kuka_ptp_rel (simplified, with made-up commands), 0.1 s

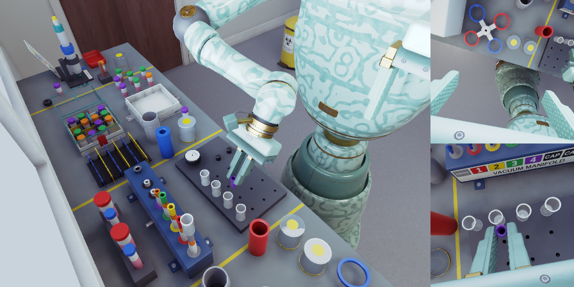R joints 85 15 -99 108 74 -104 131, 484 -8 103, 54 0 -84, 0 -100 0, 14. L joints 142 47 -110 99 164 -124 92, 444 258 410, 0 0 -100, 0 -100 0, 110. Torso joints 321. Base. Camera 768 296 657, -41 -55 -73, -77 64 -4

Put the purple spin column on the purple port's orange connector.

R: PTP_REL {A1 0.91, A2 1.54, A3 1.21, A4 -1.43, A5 0.75, A6 1.35, A7 -3.22}
R: GRIP(9.4)
L: PTP_REL {A1 0.03, A2 0.05, A3 0.00, A4 0.05, A5 0.01, A6 -0.01, A7 0.01}
